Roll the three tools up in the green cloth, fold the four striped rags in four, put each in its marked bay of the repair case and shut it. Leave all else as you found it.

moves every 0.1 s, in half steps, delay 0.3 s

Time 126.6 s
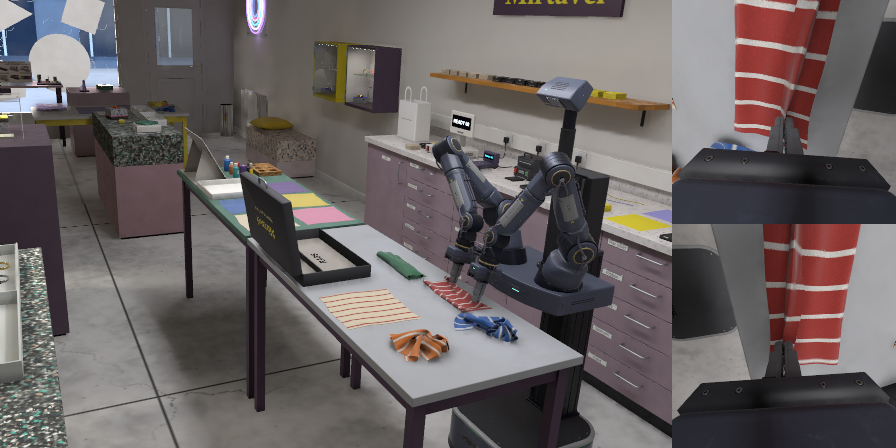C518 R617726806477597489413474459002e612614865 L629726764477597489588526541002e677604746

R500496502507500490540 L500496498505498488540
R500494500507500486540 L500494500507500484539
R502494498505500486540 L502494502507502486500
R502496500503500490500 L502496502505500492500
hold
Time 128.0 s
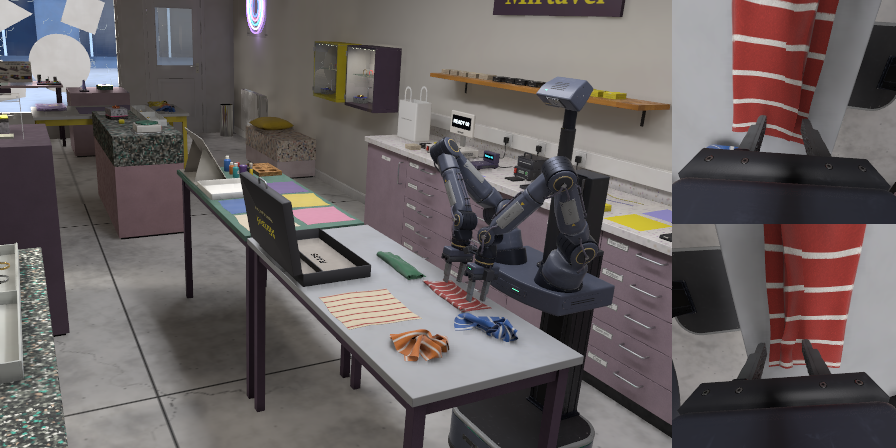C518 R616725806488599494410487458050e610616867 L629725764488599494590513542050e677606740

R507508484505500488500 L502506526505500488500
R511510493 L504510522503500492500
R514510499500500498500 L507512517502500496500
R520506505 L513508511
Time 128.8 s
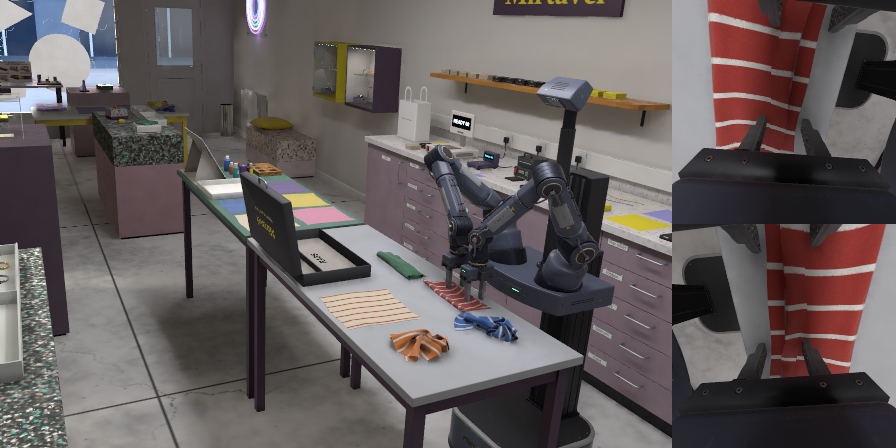C518 R619729801500600500410500457050e605622862 L630729772500600500590500543050e670611740

R523500510 L523500510
R523500512 L523500512
R521500511 L523498512
R519498509 L521498509
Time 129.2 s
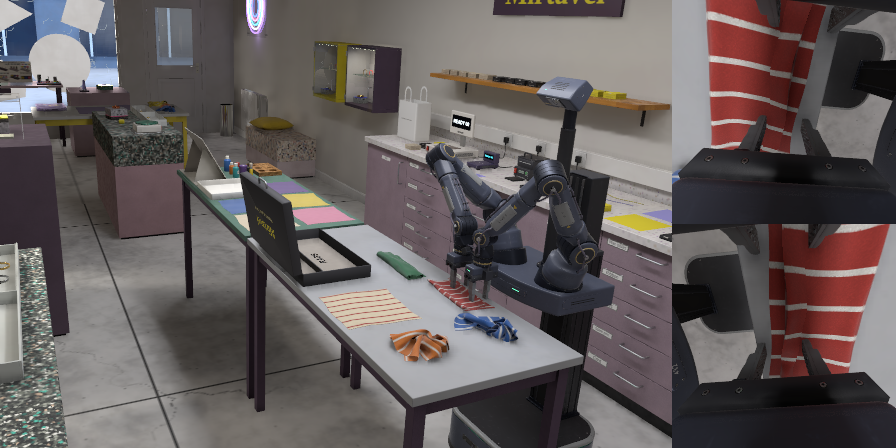C518 R623729803500600500410500457050e606620861 L635729774500600500590500543050e671609741

R518500507e498502500 L517498509
R514500505 L514498507
R512500505 L512498505
L508500503
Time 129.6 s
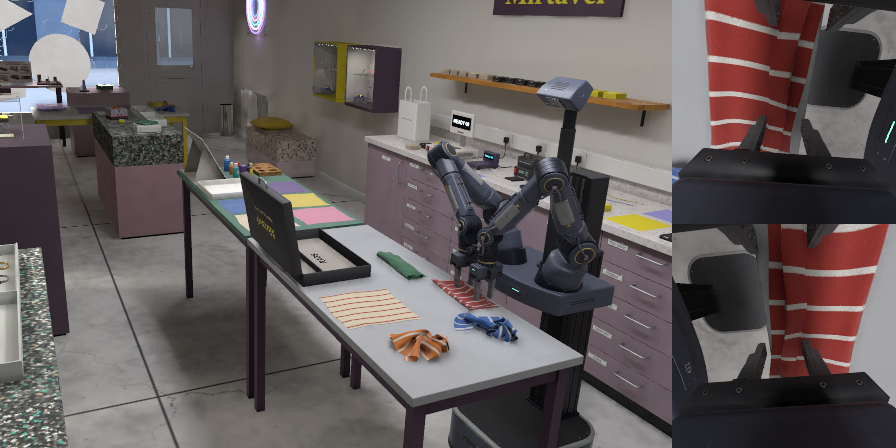C518 R627729805500600500410500457050e608619861 L639729776500600500590500543050e673608743

L504500502
hold
hold
R498492500502500498500 L498492498500500498500
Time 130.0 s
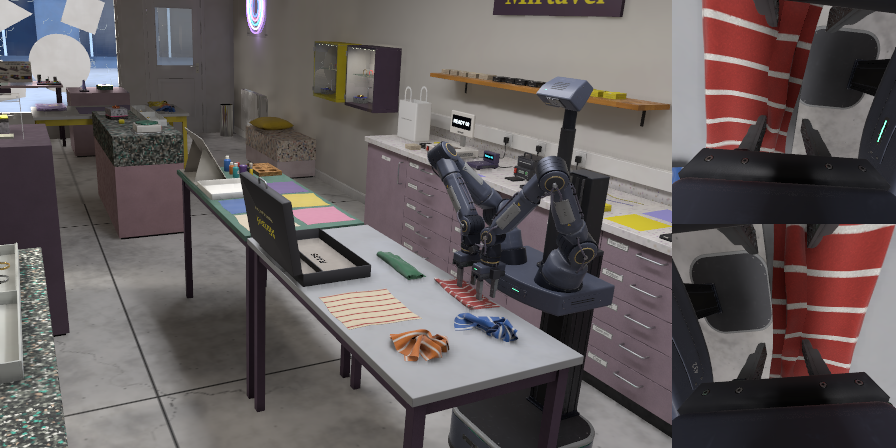C518 R630729806500600500410500457050e608619861 L641729777500600500590500543050e673607744

R494486498 L494484496
R494488498 L494488498
hold
hold
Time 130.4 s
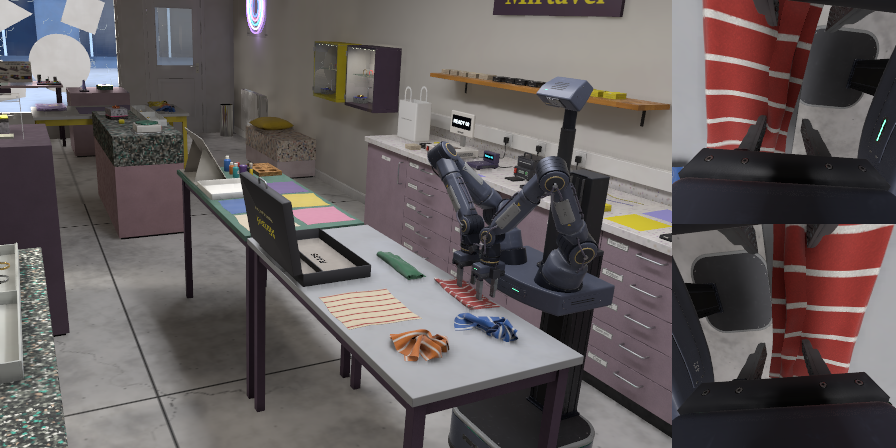C518 R629728806501600500410501457050e608619861 L641728777501600500590499543050e673607743

R502498500 L502498500502500500500
hold
hold
hold
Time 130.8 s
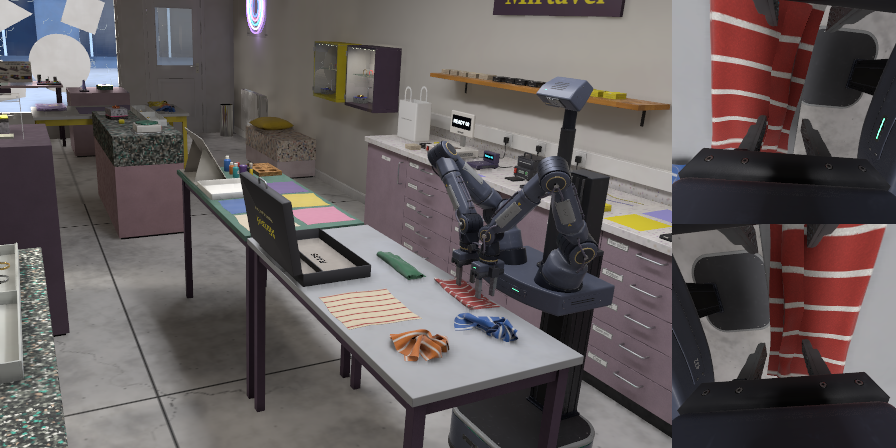C518 R629727806501600501410501457050e608619862 L640727777501600500590499543050e674607743

R490496495500500498476 L490496495500500498476
R481492491 L481492491
R475492488500500498500 L473492488500500498500
R475494488502500498500 L473496488500500498500
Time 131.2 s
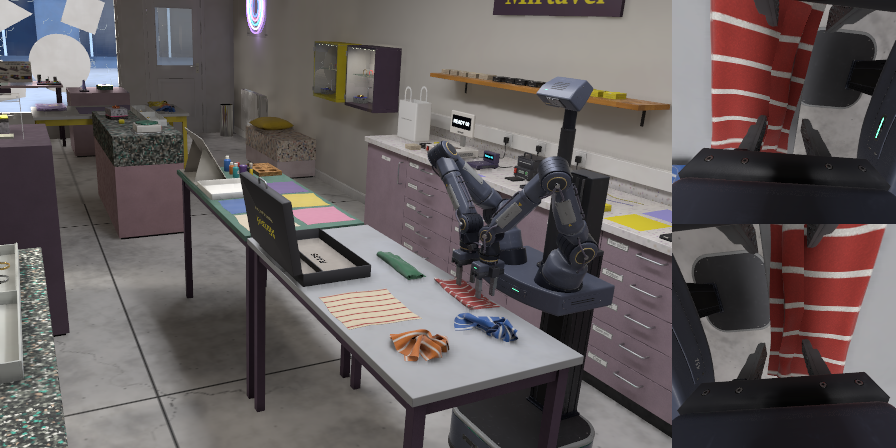C518 R629727806501600501410501457050e608618862 L640727777501600501590499543050e675607742

R475500486 L475500488500502498500
R477504488500500498500 L477502488
R484510493 L485508491500500498500
R494514498 L494514498
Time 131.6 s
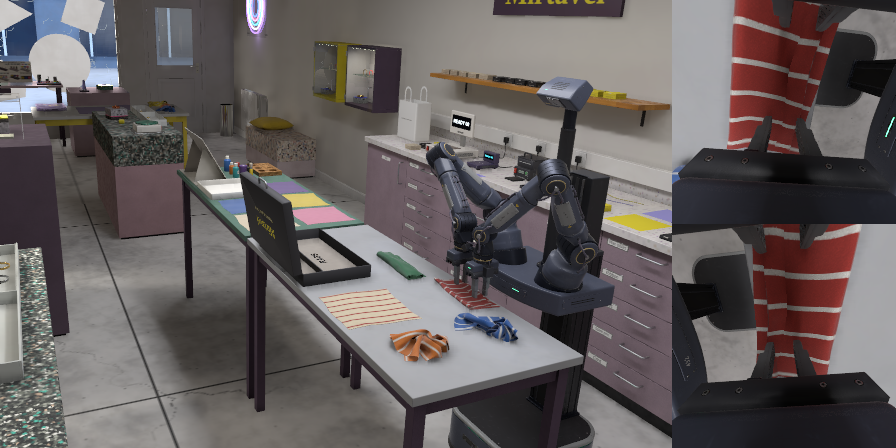C518 R624726804503600501410503457026e607620863 L635726775503600501590497543034e673608740

R500514500 L500514500
R500508500 L500510500
hold
R502502500
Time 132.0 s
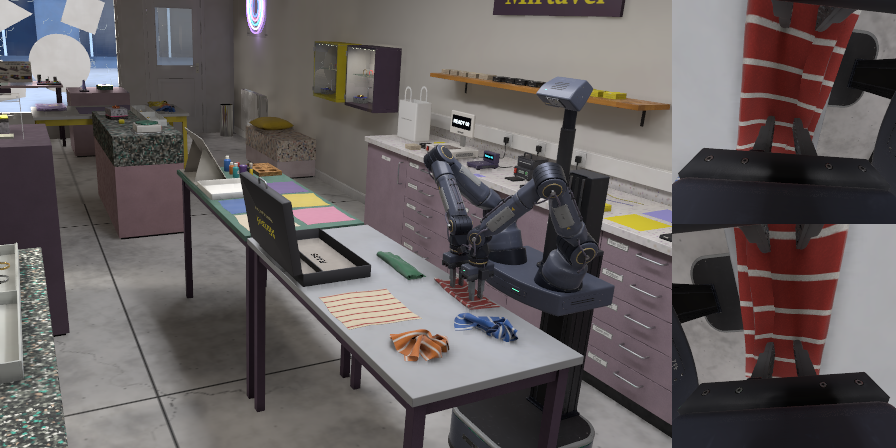C518 R620728802504600501410504457026e605622862 L631728773504600502590495542026e670611739

hold
hold
R494502498500500500540 L494500498500500502540
R486502493502500498540 L488500493500500502540
R483502491502500500540 L485500491500500500540
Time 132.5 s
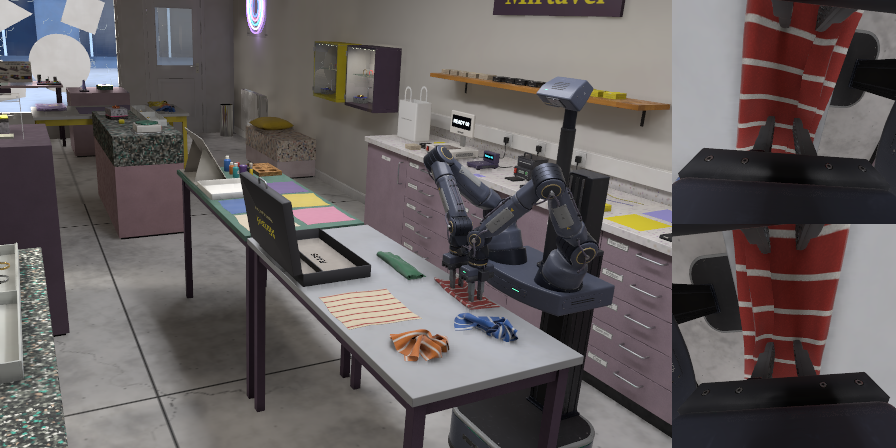C518 R620729802503600501410504457026e604623862 L631729773504600501590496542026e669612739

R481502491500500500540 L485500491500500500540
R481504491498500500530 L484500493500500502537
R482504493 L484502493
R490504497500500500500 L490502495
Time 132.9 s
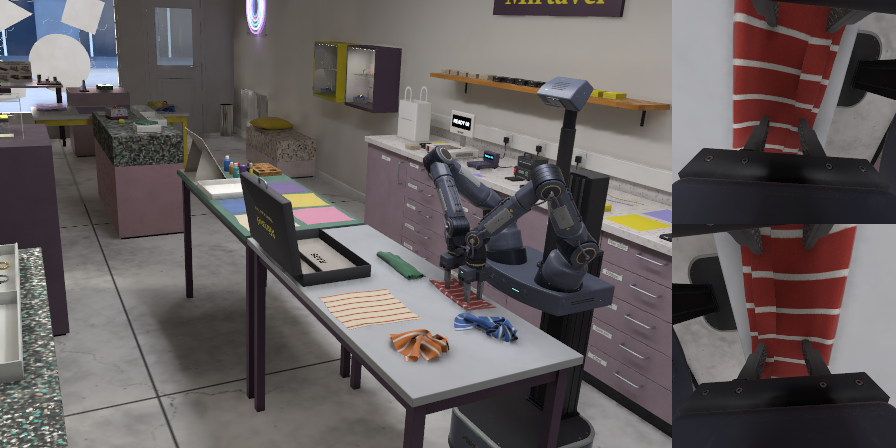C518 R617729800503600502410504457057e604624861 L628729771504600501590496542048e669612739

hold
hold
hold
hold
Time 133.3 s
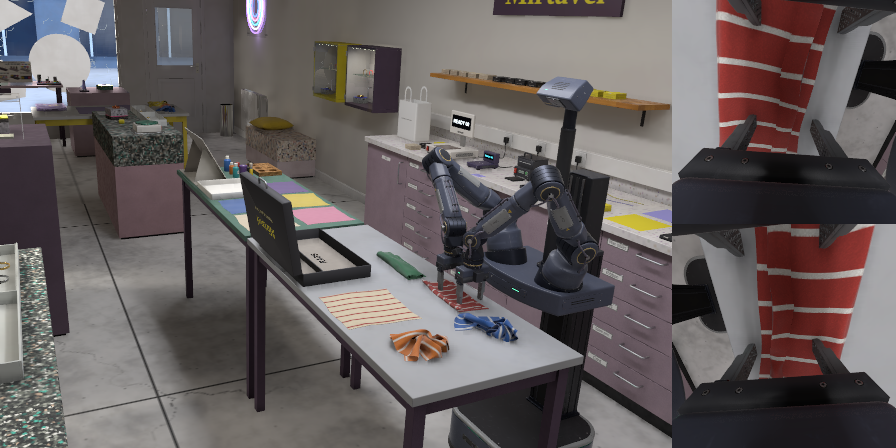C518 R614729799503600501410503457080e603625861 L626729770502600501591497542078e668613738

R500494500500500500500 L500490500500500500500
R500486500e501500508 L498482500
R502486500e500500506 L500486500
Re500500502
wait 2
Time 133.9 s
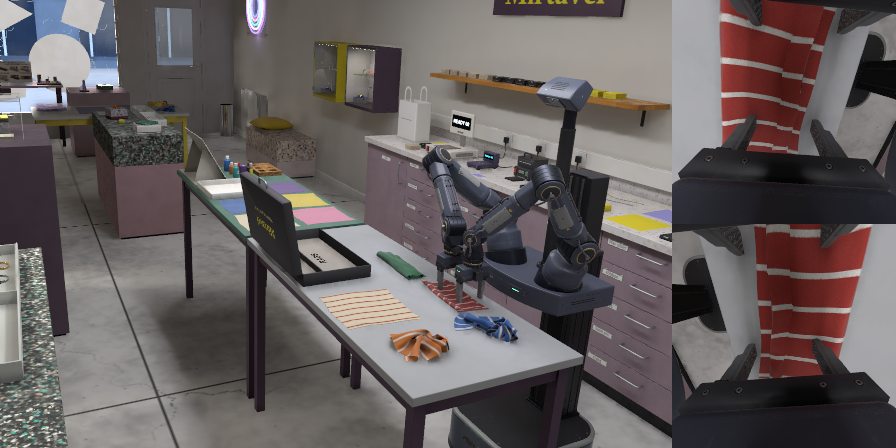C518 R614727799502600501410502457080e603624862 L625727770502600501591498542078e669612738

R494494498500500502460 L492494497500500502460
R486490495500500502460 L484490493500500502460
R481494491500500502460 L479494489498500502460
R479500491 L479500489498500500460
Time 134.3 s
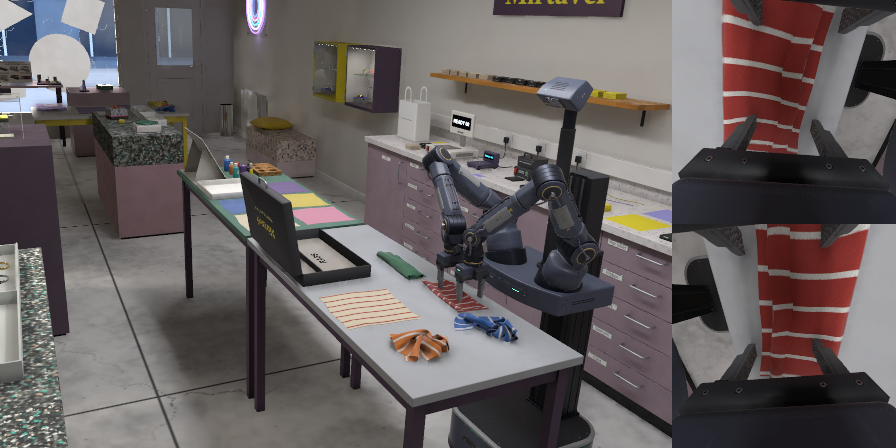C518 R614727799503600501410503457080e604624862 L625727770502600501591497542078e670612738

R481506491500500500460 L479506491500500500460
R484508493500502500460 L483508491500500500473
R492506495500500500473 L490506495
hold
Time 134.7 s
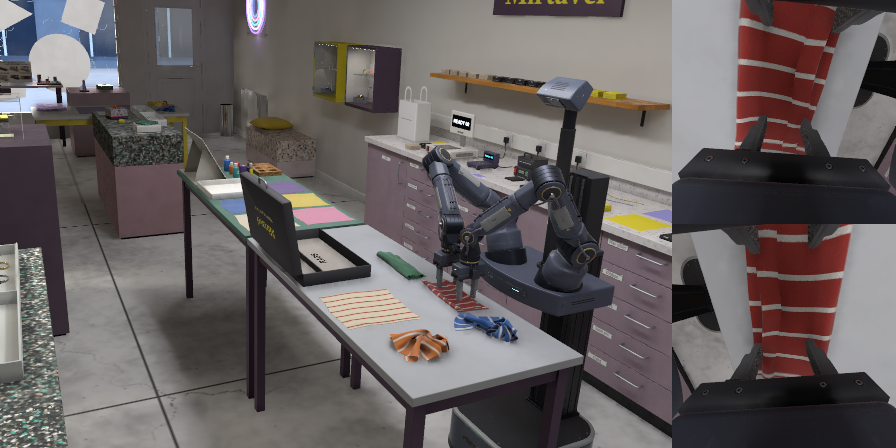C518 R610726797501600501410502457055e603624862 L621726768501600500591498542041e669613738

hold
L502498500
hold
hold
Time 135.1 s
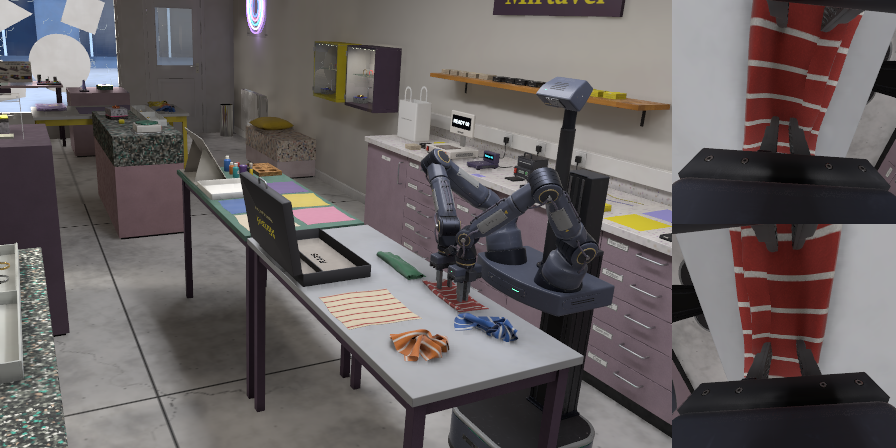C518 R607727796502600501410502457028e602626861 L618727767502600500591498542014e667615737

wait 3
R502506500 L502506502
R502510500 L502512502
R502510500 L502512500
R500506502 L502508500
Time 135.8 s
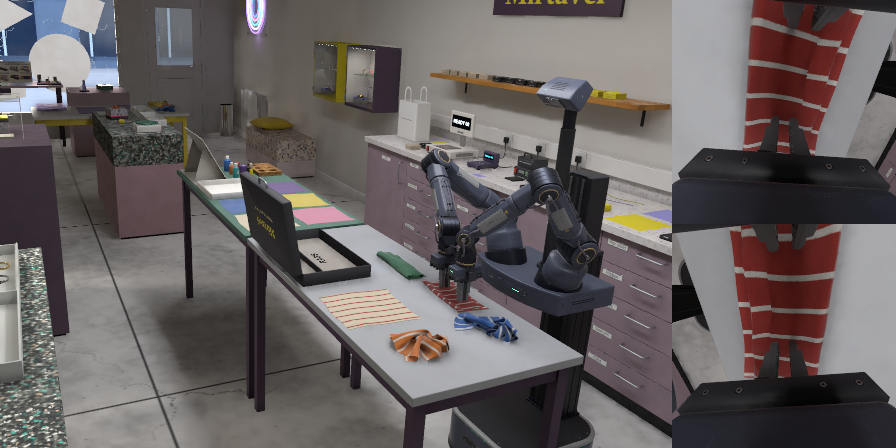C518 R607727796502600501410502457014e602626861 L618727767502600500591498542014e667615737

R502504502
hold
hold
R502504502500500500522 L502502500500500500522
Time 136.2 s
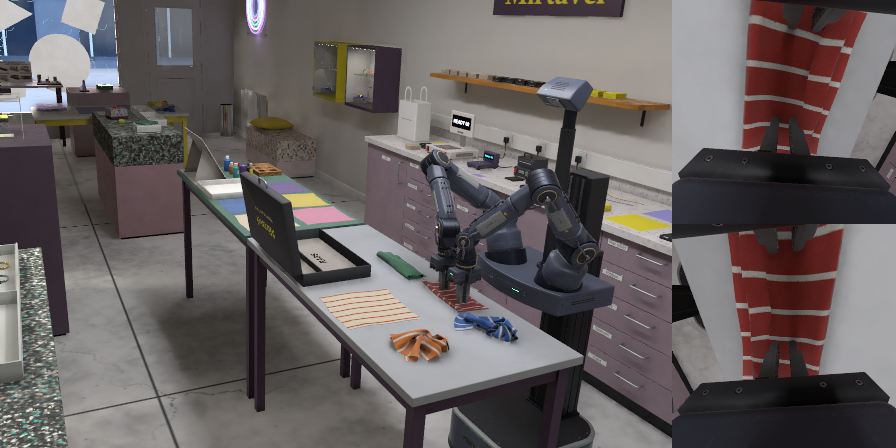C518 R607729796502600501410502457014e602627860 L618729767501600500591499542014e666616737

hold
hold
hold
hold
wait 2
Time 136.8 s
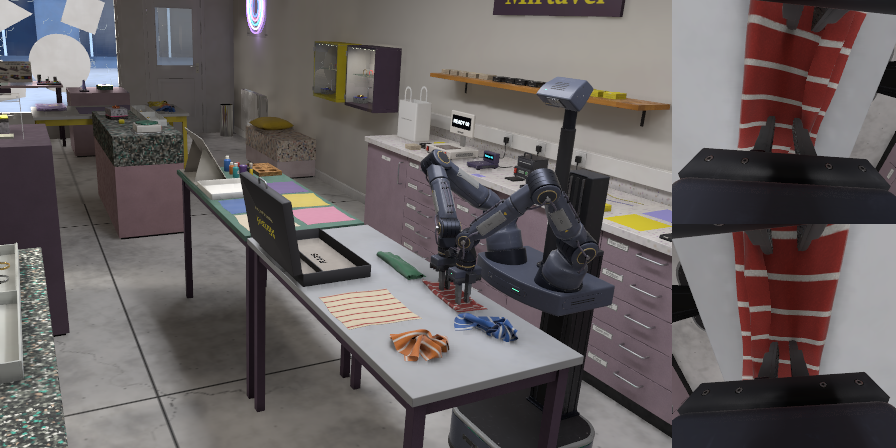C518 R608729796501600500410501457022e602627860 L618729767501600500591499542032e666616737

hold
R502504502500502500539 L502502500500500500536
R504504502 L504502500
R506504504 L508502503
R510502507 L510502505
L510502503500500500500
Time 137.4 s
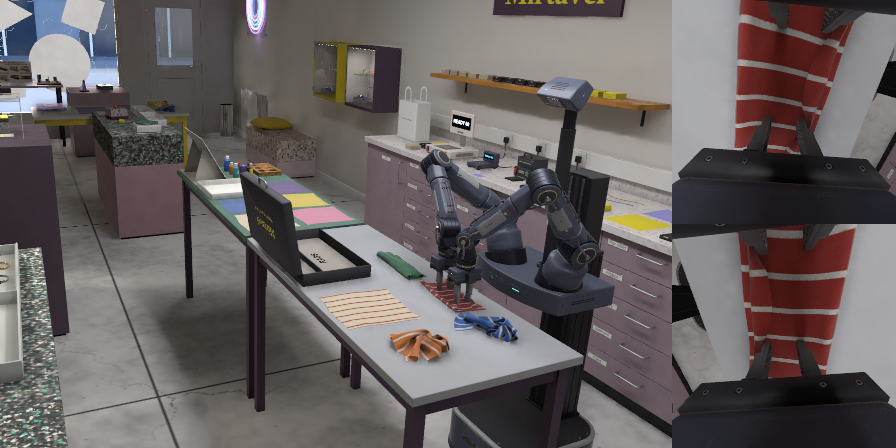C518 R608729796501600500410501457035e602627860 L618729767501600500591499542036e666616737

hold
hold
L502502500
hold
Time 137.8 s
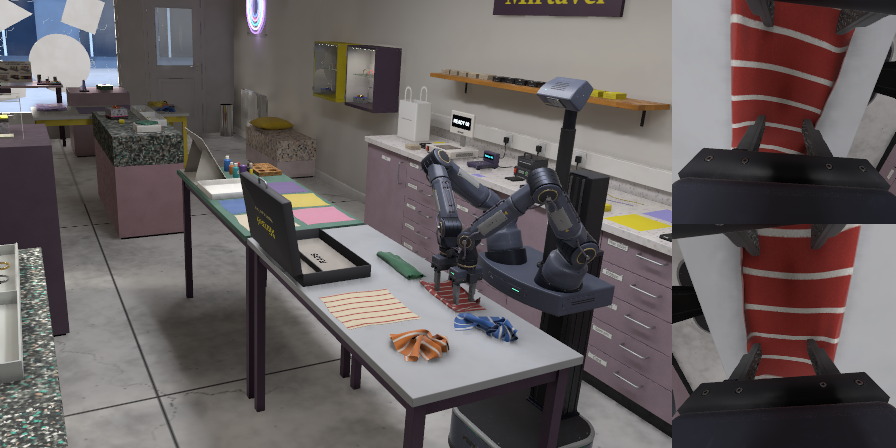C518 R609729797501600500409501458072e602626861 L620729767501600500591499543060e666615738

hold
hold
hold
hold
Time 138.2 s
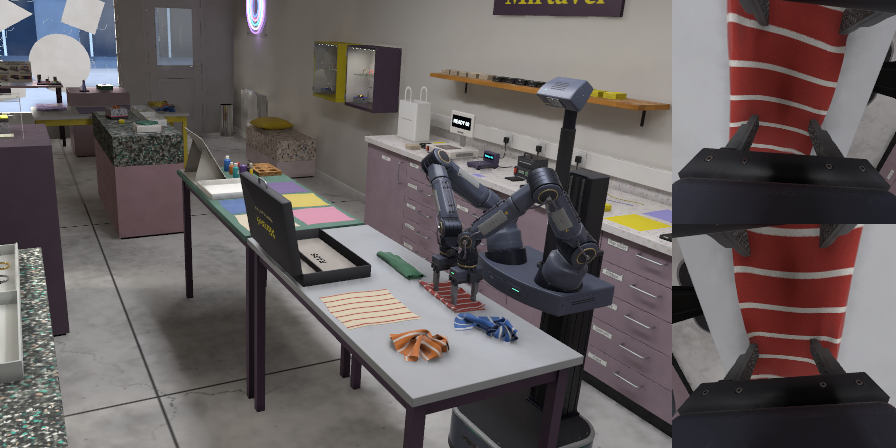C518 R609729796501600500409501458074e602626861 L620729767501600500590499543071e666615738

hold
R502482500500500500490 L502492500
R502460500500502502490e511484515 L502482498
R504448498500514502476 L502472498500500502500
R506452496500528500500 L504466496
R506462494500534500500 L507464492
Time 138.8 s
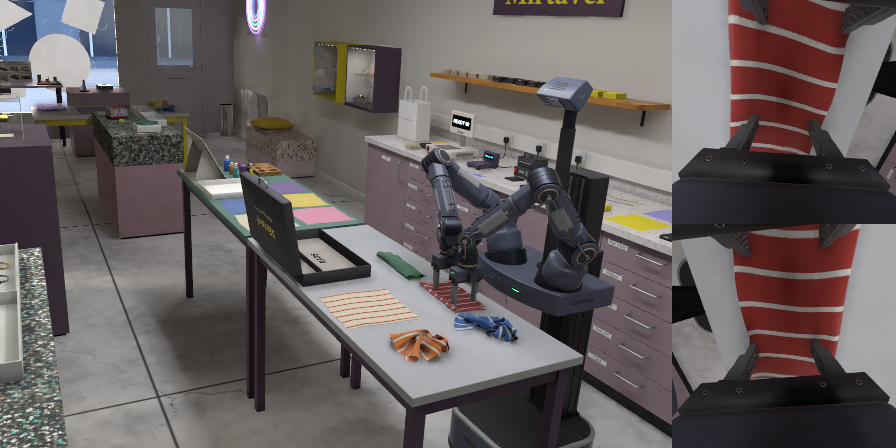C518 R609726796501600500409501458074e603625861 L620728767501600500591499543072e667615738

R506472494500534500500 L507464488
R506478494500536500500 L509468483
R506480494500536500500 L512474477
R507482492500534500500 L512478473
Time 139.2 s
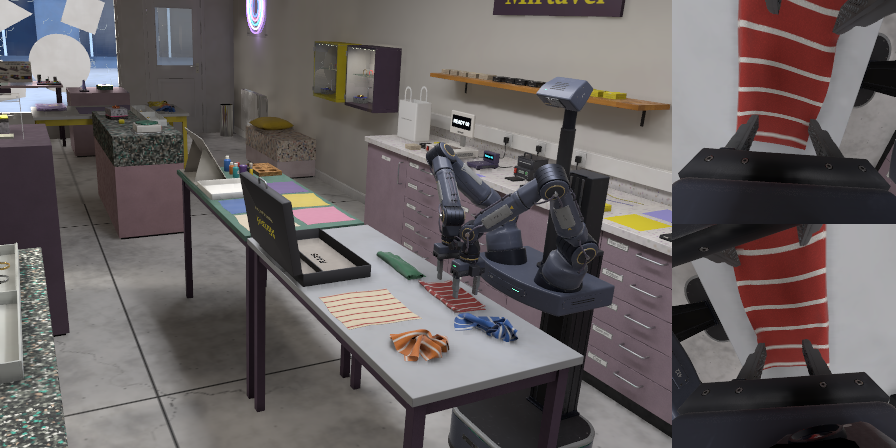C518 R609717796500600500403500476050e607620863 L620721766500600500591500542072e671611737

R507484492500534500500 L512480473
R504486494500534500500 L512480471
R504486494500536500500 L514480471
R504488494500536500500e504496494 L514480471
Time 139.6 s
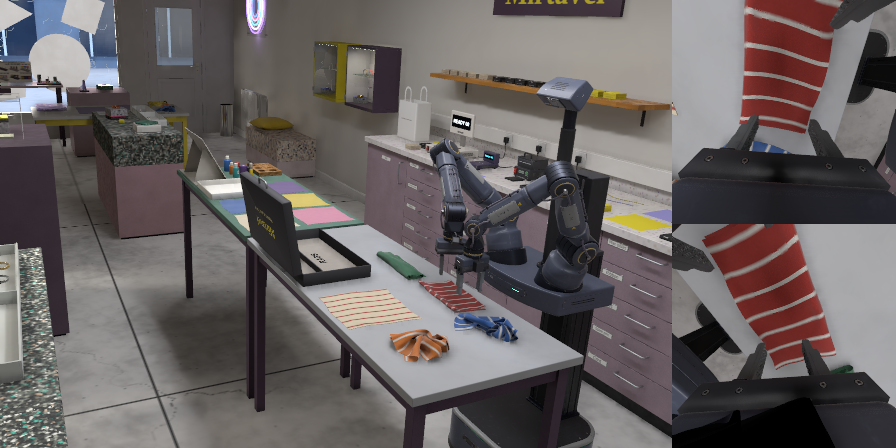C518 R611713794500600500400500502050e610616862 L622716761500600500591500543072e678609735

R505490492500536500500 L514480471
R505492490500534500500 L514482473
R505492490500534500500 L514482471
R505494490500534502500 L514480471
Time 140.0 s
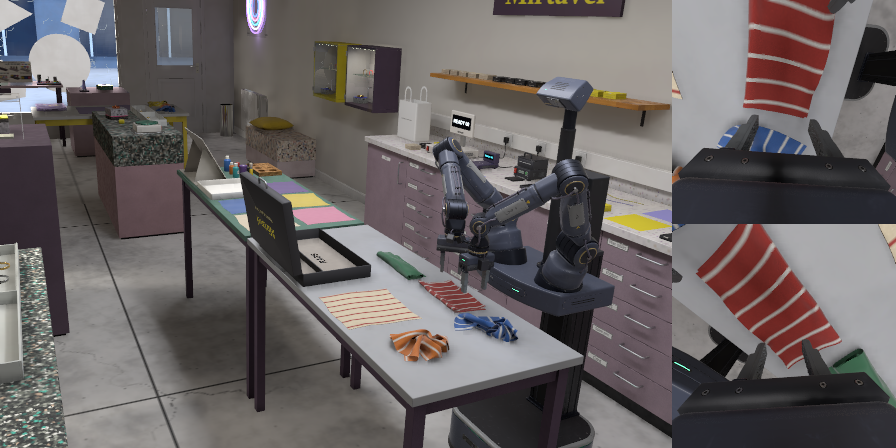C518 R611711792500600500404500528050e612614861 L625712754500600501590500543072e684607733

R503496490500534500500 L512480473
R503498488500534500500 L514480473
R501500488500536500500 L514480471
R503500488500534500500 L512480471
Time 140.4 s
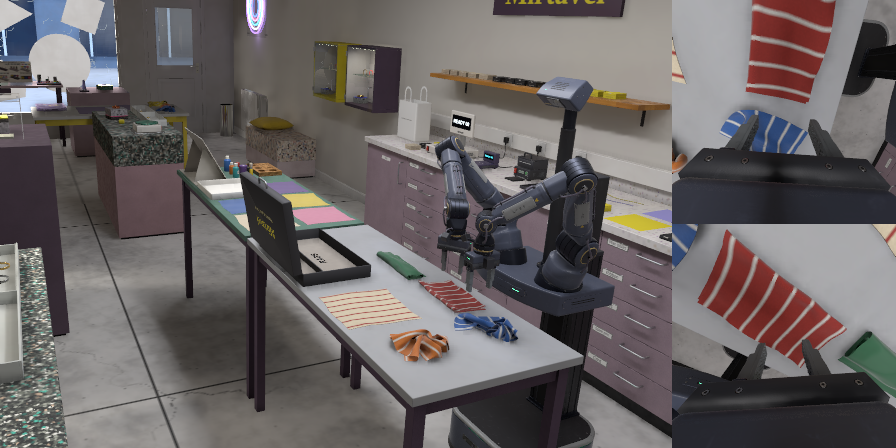C518 R612710790500600500414500551050e614613859 L627708748500600501590500543072e690605732

R503502488500536500500 L512480471
R503504486500534500500 L514482473
R501504486500536500500 L514480473
R501504486500536500500 L514480473
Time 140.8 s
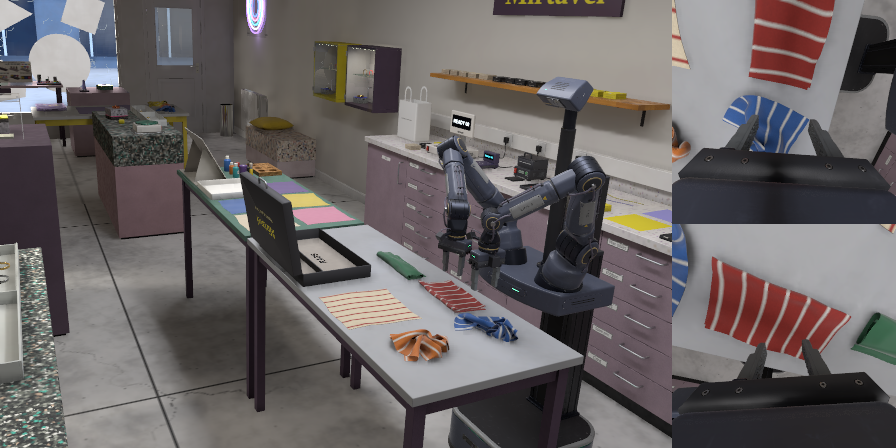C518 R612710787500600500430500571050e615612856 L630704742500600501591500543072e695604732

R501504486500534502500e499504484 L514480473
R501504488500530502500 L512482475
R501504490500526500500 L509486479
R501502492498522500500 L509488483
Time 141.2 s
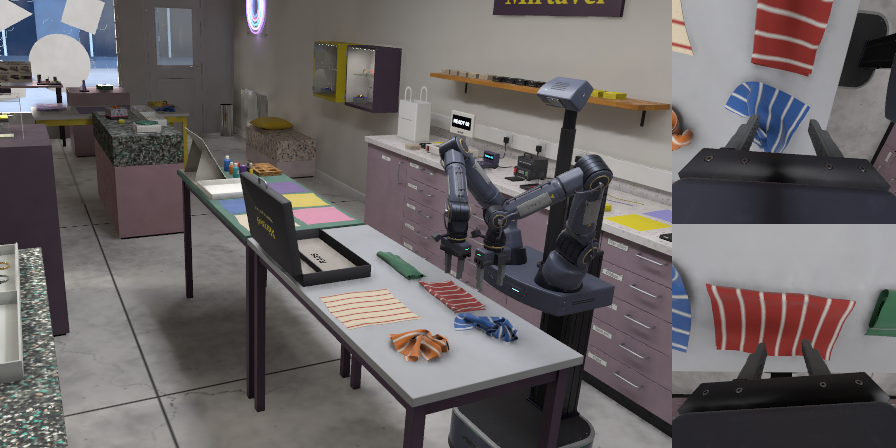C518 R612711784500600500451500587050e616612851 L632700736500600501591500542072e700602732

R500500494498516500500 L507490488
L504494494
R500500500500502500500
R502500502
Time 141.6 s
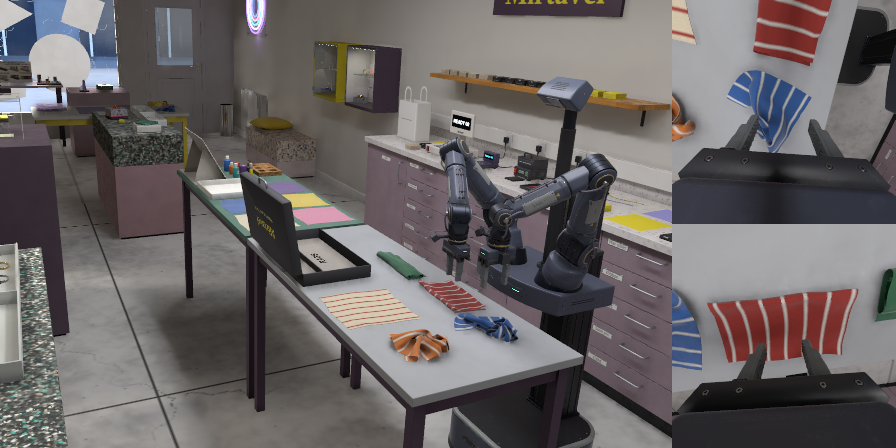C518 R612712782500600500468500595050e616612849 L634697731500600501590500543072e703602733

hold
R502498502
hold
R500498502 L500498504
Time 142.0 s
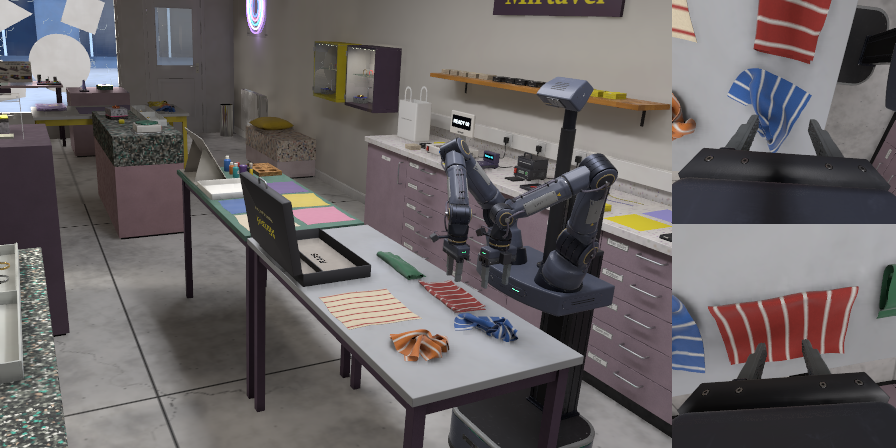C518 R612712781500600500470500595050e617612848 L634697730500600501591500543072e704601733

hold
hold
L502498502
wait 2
R500514502
R498532502
R496548502
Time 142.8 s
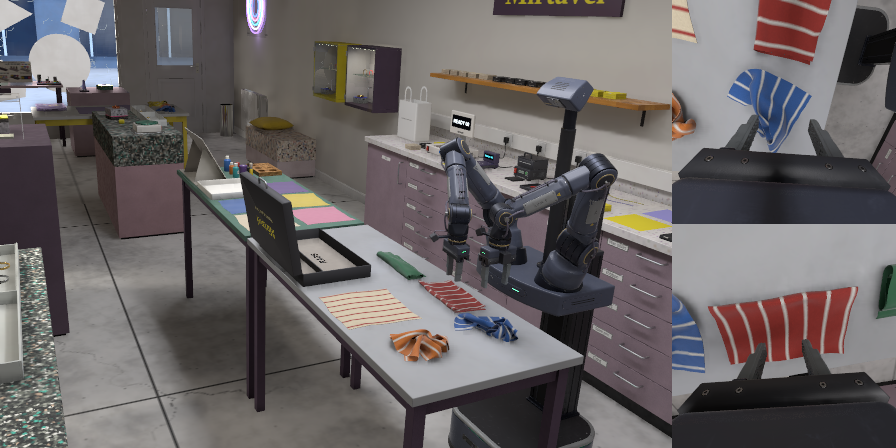C518 R612712781500600500470500595050e617612848 L634697731500600500590500543072e704601733

R498554502
R500554502
R500554500
R500536500
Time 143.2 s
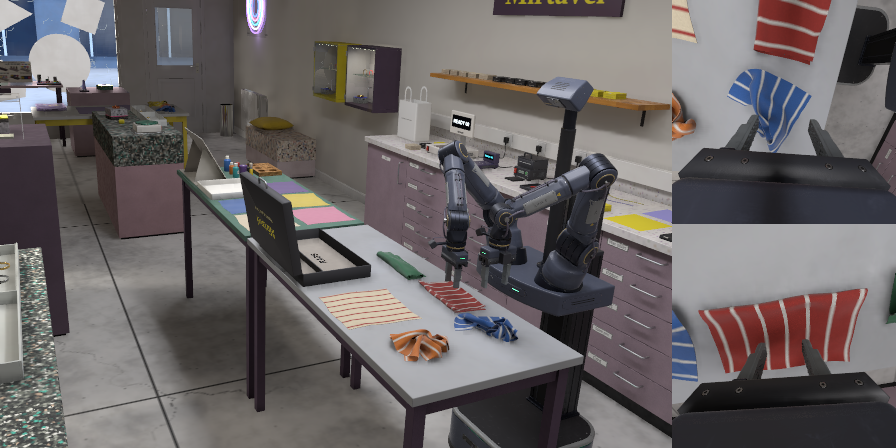C518 R611719781500600500470500595050e615615846 L634697731500600500590500543072e704601733

R502520502
hold
R502502502
hold
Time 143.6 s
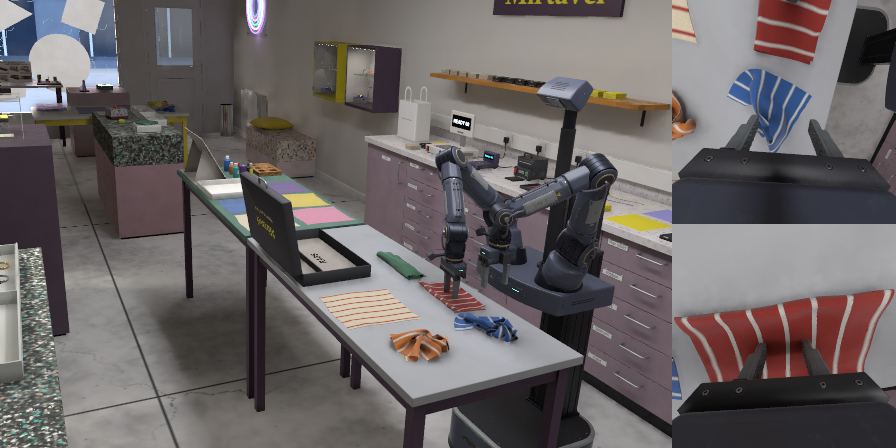C518 R611729781500600500470500595050e612619841 L634697731500600500590500543072e704601733

hold
R500502502500500500497
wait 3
R502502502500502500497
hold
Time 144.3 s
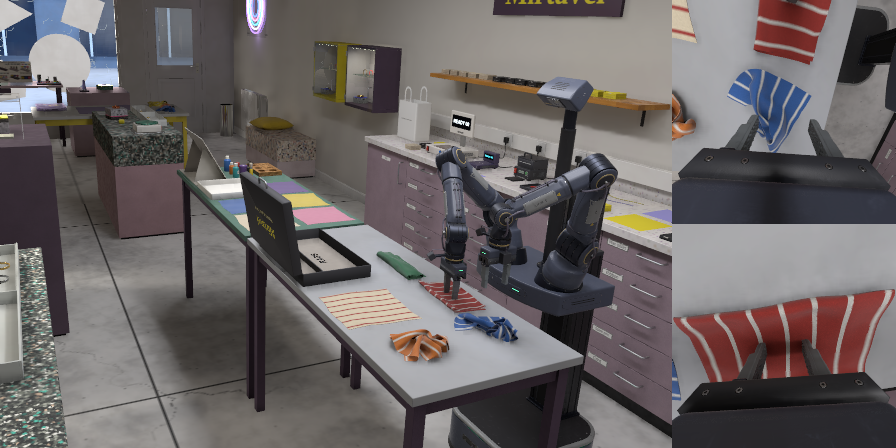C518 R611729781500600500470500595050e612619841 L634697731500600500591500543072e703601733

R502502502500500500497
hold
R502502502500500500497
hold
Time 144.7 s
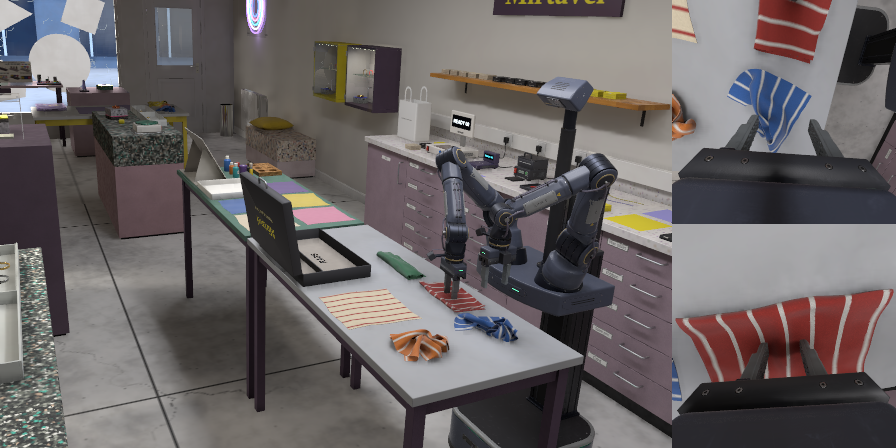C518 R611729781500600500471500596042e612619841 L634697731500600500590500543072e703601733

R502502502500500500497
hold
R502502502500500500497
hold
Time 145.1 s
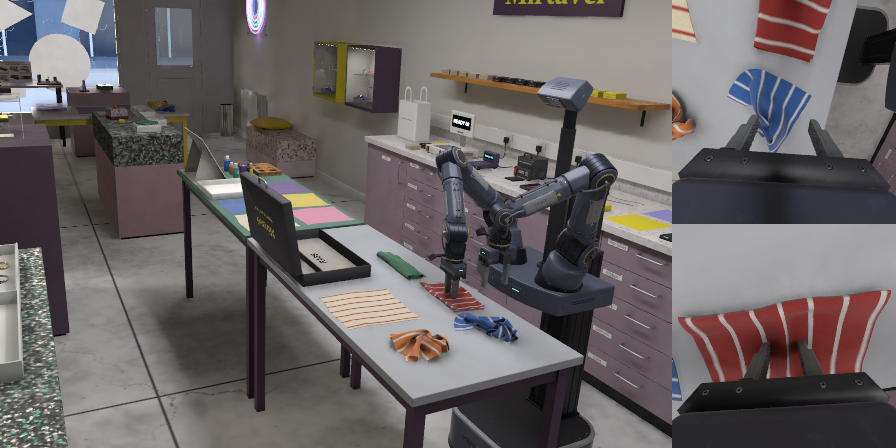C518 R611729781500600500471500596039e612619841 L634697731500600500591500543072e703601733

R502502502500500500497
hold
R500502502500500500497
hold
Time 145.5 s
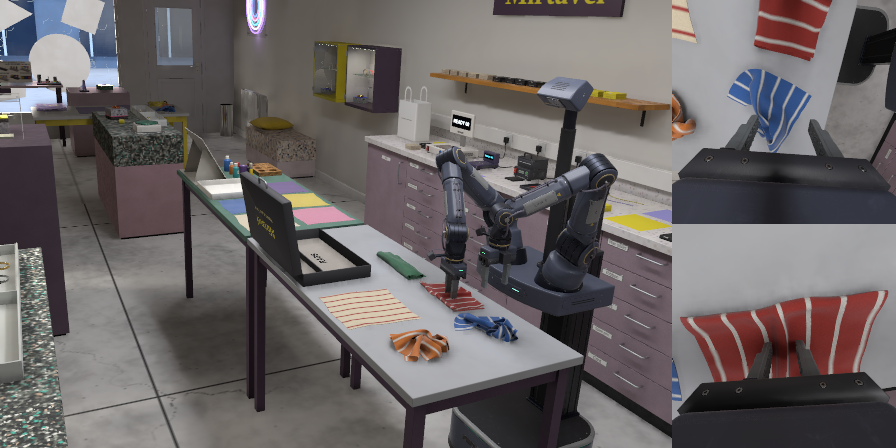C518 R611729781500600500471500596030e612619841 L634697731500600500590500543072e703601733

R502502504500500500497
hold
R502502502500500500497
hold
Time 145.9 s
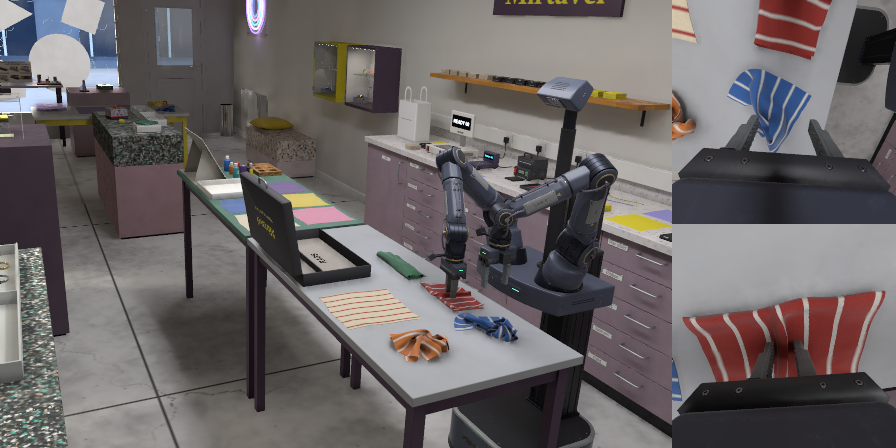C518 R611729781500600500471500596025e612619841 L634697731500600500590500543072e703601733

R502502502500500500497
hold
R502502502500500500497
hold
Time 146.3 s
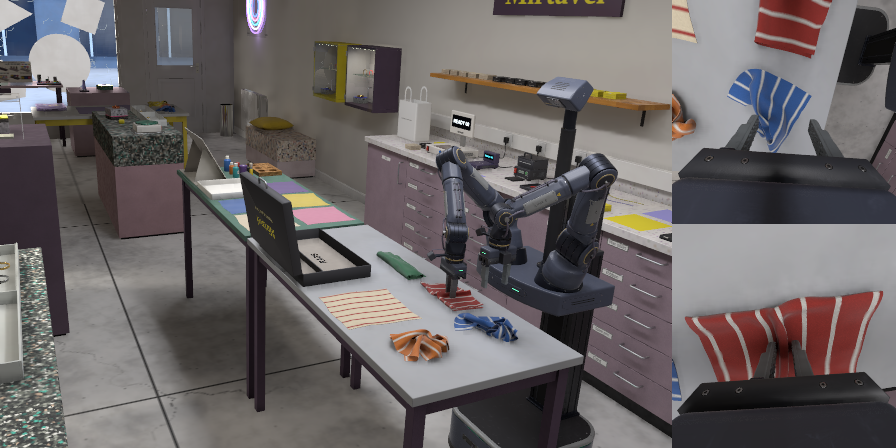C518 R611729781500600500471500596019e612619841 L634697731500600500590500543072e703601733

R500502502500500500497
hold
R502502502500500500497
hold
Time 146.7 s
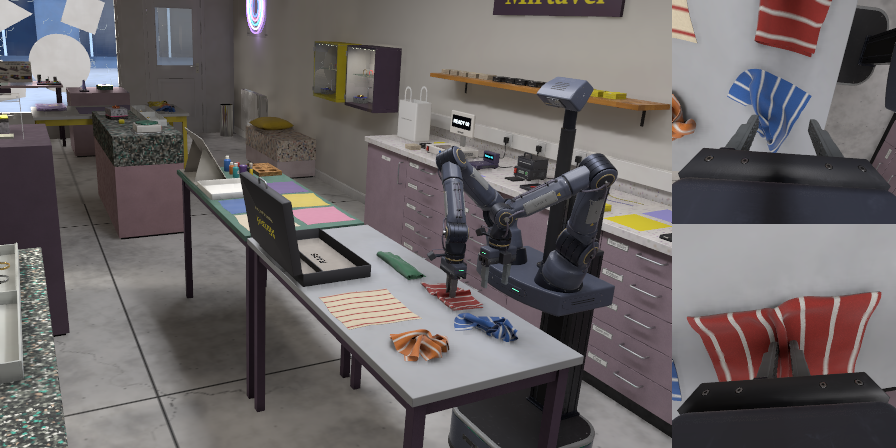C518 R611729781500600500471500596014e612619841 L634697731500600500591500543072e703601733

R502502502500500500497
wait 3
R502502502500500500497
hold
R502502502500500500497
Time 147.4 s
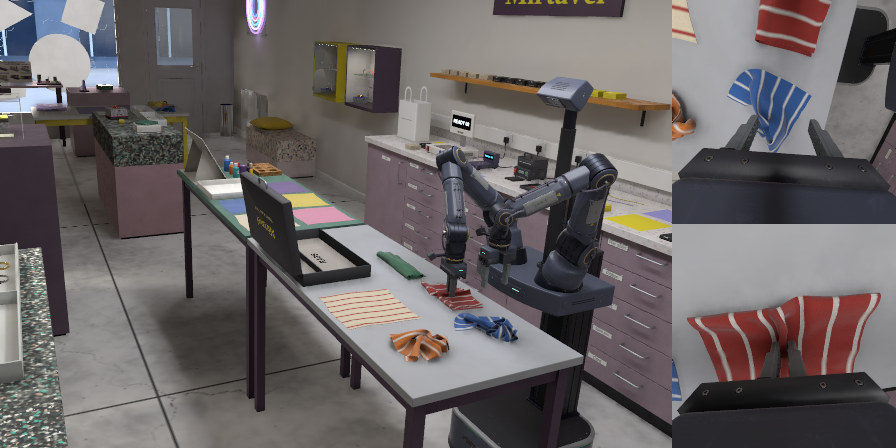C518 R611729781500600500471500596010e612619841 L634697731500600500591500543072e703601733

R502502502500500498497
R500502502500500498497
hold
hold
R502488504
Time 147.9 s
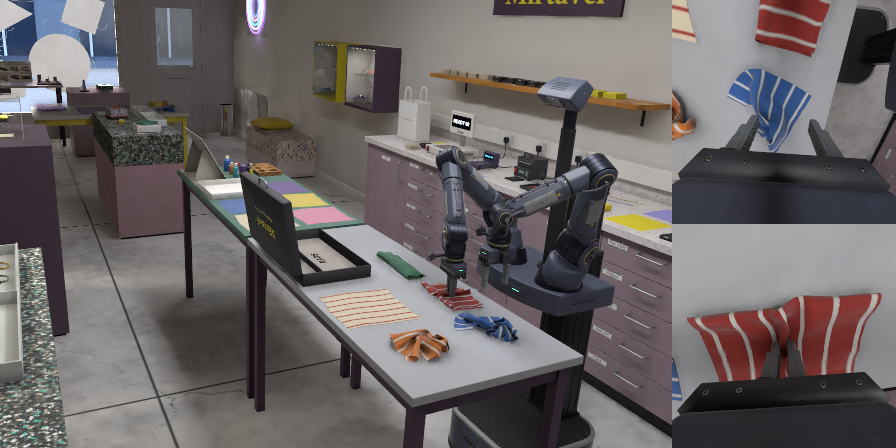C518 R611729781500600500471500596009e612619841 L634697731500600500590500543072e703601733

R502470504
R502450502500500502497e508484523
R502438500e510480525
R500434500500500500497
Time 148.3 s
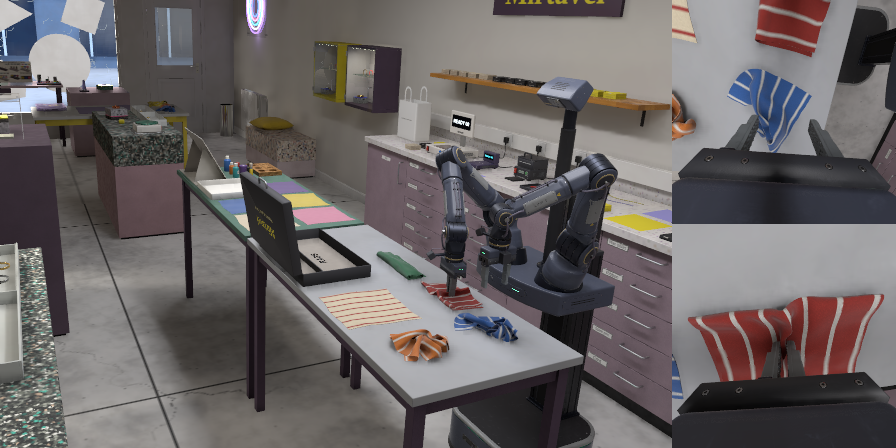C518 R611727781501600500471500596008e612619841 L634697731500600501590500543072e703601733

R502436500
R504440494
R507438486500500500504
R509446483
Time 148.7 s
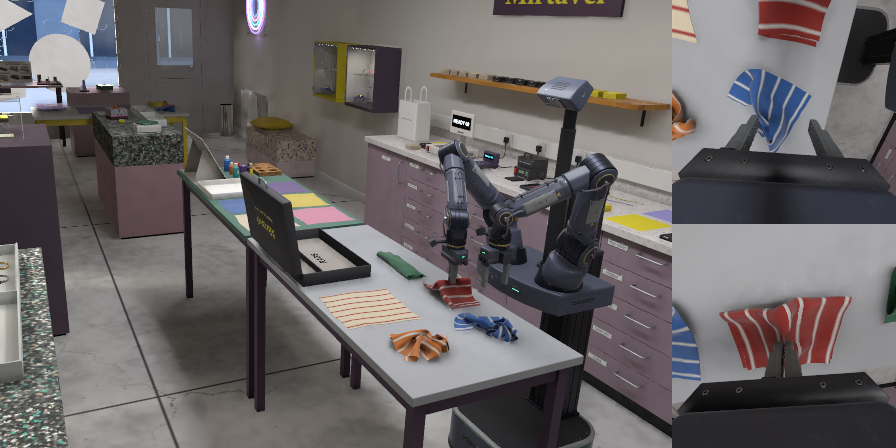C518 R611715781500600500471500596003e615614847 L634697731500600500591500543072e704601733

R509456481
R507466484
R507472488
R504484494
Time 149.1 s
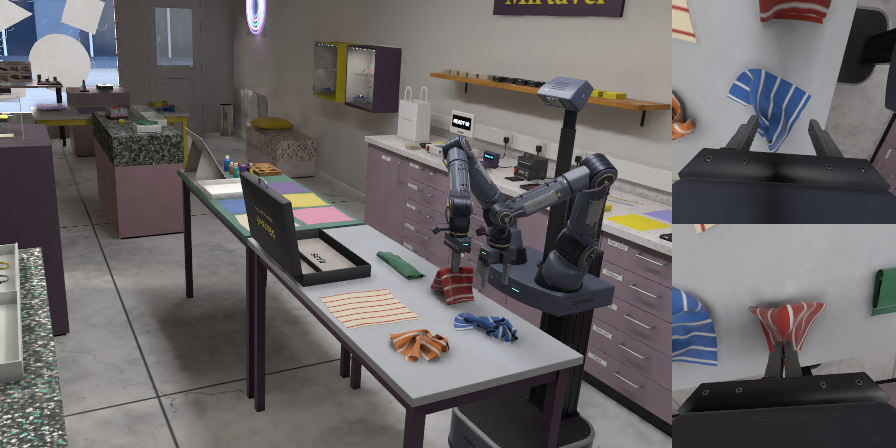C518 R612703778500600500471500596003e618610849 L634697731500600500590500543072e703601733

hold
hold
hold
hold
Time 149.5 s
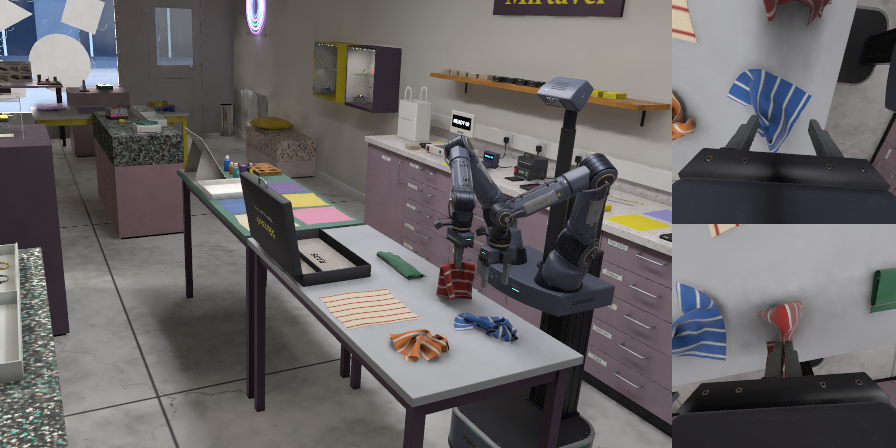C518 R613699776500600500471500596003e620609848 L634697731500600500591500543072e703601733

hold
R500500502
hold
hold
